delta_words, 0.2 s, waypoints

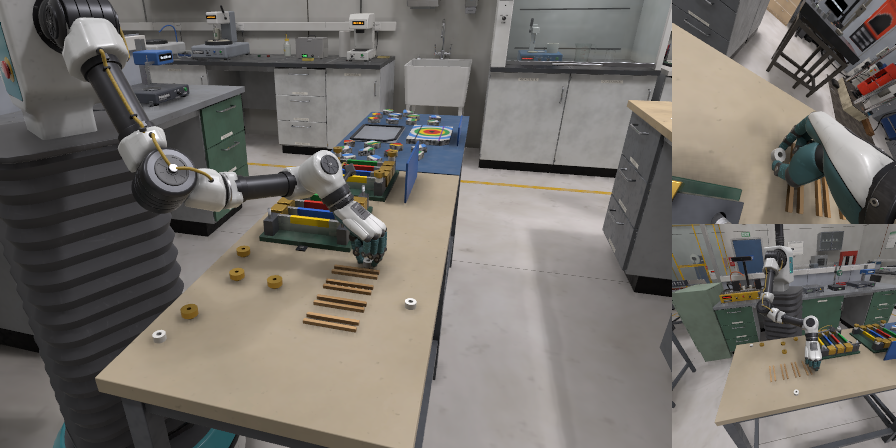R 63 516 901, 0 100 0, 88 0 -47, 8, tips 15 30 124, 16 61 125, 6 44 72, -10 40 64, -21 39 57. Base. Camera 1381, -1 43 90, 100 1 0

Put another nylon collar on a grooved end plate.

R up 23 away 7 ccw 1 close 8t501510497i501491497m500500493r500500494l501501495 B500500500
